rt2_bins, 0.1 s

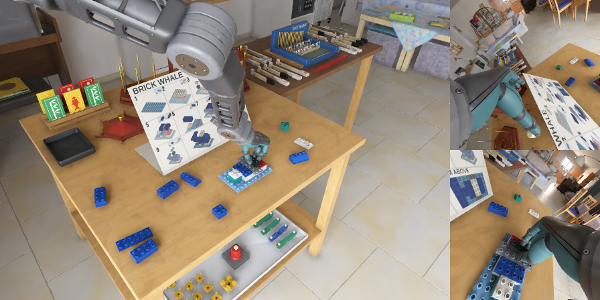R 507 -369 57, 1 1 -100, 100 -2 1, 10, tips 15 34 124, 23 59 126, 6 60 125, -10 43 56. L 457 -50 379, 0 0 -100, -100 0 0, 96, tips 15 12 123, 21 -106 124, 4 -106 125, -13 -107 122. Base. Camera -96 -931 747, 51 59 -62, 76 -65 0

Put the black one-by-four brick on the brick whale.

0 127 128 127 128 128 128 255 128 128 128 128 128 128 128 128 128 128 128 128 128 128 128 128 128 128 0 128 128 128 128 128 128 128 128 128 128 128 128 128 128 128
